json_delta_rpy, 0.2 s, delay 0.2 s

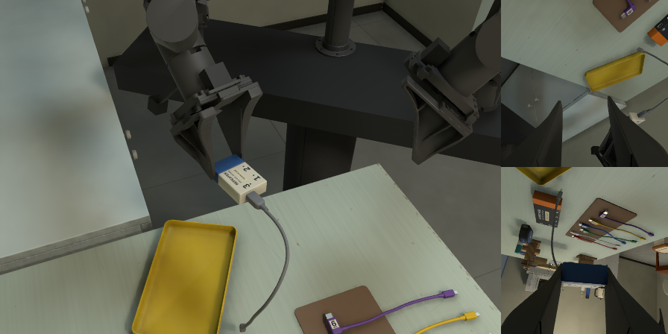R 476 -67 207, 45 62 -65, -84 53 -8, 45. L 391 185 234, 19 -55 -81, 98 1 22, 48. Camera 930 117 690, -67 -22 -71, -30 95 0

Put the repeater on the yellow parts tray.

{"right": {"position": {"x": 9.8, "y": -12.5, "z": 0.2}, "rotation": {"roll": 0.7, "pitch": 1.7, "yaw": -7.5}, "grip": 0.53}, "left": {"grip": 0.63}}
